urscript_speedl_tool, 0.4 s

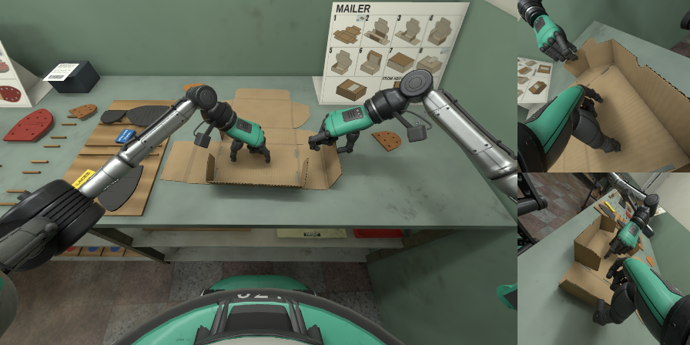R 185 411 340, -8 100 1, -100 -8 5, 29, tips 15 17 106, 16 78 107, 6 43 74, -10 41 66, -21 39 60. L -22 463 356, 1 100 1, -100 1 7, 60, tips 15 6 124, 15 -95 125, 6 -44 73, -9 -41 64, -21 -39 58. Base. Head 0 50. Camera 479, 0 83 55, 100 0 0

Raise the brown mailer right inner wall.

speedl(in_tool([0.000, 0.082, 0.014, 0.00, 0.00, 0.00]), a=5) # right
rq_move(176) # right
set_thumb([0.001, -0.003, 0.002]) # right
set_index([0.000, 0.000, 0.000]) # right
set_middle([0.000, 0.000, 0.000]) # right
set_ring([0.000, 0.000, 0.000]) # right
set_little([0.000, 0.000, 0.000]) # right
speedl(in_tool([0.000, 0.000, 0.000, 0.00, 0.00, 0.00]), a=5) # left
rq_move(105) # left
set_thumb([0.000, 0.000, 0.000]) # left
set_index([0.000, 0.000, 0.000]) # left
set_middle([0.000, 0.000, 0.000]) # left
set_ring([0.000, 0.000, 0.000]) # left
set_little([0.000, 0.000, 0.000]) # left
set_base([0.000, 0.000, 0.000])
set_head([0.00, 0.00])
